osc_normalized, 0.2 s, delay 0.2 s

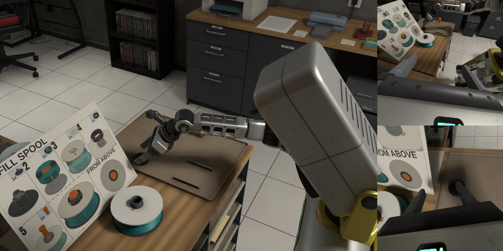R 642 -318 883, 68 18 -71, 26 -96 1, 74. L 346 276 1072, 17 -88 -44, -98 -10 -18, 110. Base. Camera 143 504 1675, 30 -76 -58, -92 -38 2

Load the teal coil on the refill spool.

[0.042, -0.065, -0.018, 0.004, -0.001, 0.041, -0.34, 0.000, 0.000, 0.000, 0.000, 0.000, 0.000, -1.00, 0.000, 0.000, 0.000]
